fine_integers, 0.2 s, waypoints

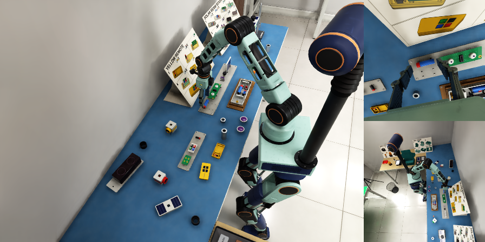R 401 -318 864, 0 0 -100, -24 -97 0, 78. Base. Camera 231 797 2036, 18 -61 -77, -98 -19 -8
40143,-31779,86443,-31186,3745,-35,7788,0,0,0

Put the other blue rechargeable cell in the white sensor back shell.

39580,-31770,84943,-31178,3750,-17,7786,-24,9,0
